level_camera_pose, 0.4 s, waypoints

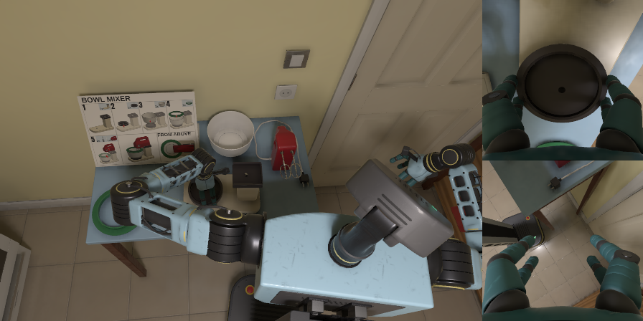R 554 1002 517, -38 91 18, 45 1 89, 79, tips 18 -47 131, 19 48 131, -19 48 131, -19 -48 131. L -88 1184 532, 0 100 0, 26 0 -97, 112, tips 19 68 129, 19 -71 128, -19 -70 128, -19 68 129. Base. Camera 1244, 3 87 49, 100 -4 0
R638751379462591518545501589079t500500500i500500500m500500500r500500500 L478796383500600500526500403112t500500500i500500500m500500500r500500500 B500500500

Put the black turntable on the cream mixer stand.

R638751379462591518545501589080 L478799383500600500526500403108t500476506i500541507m500540507r501462506
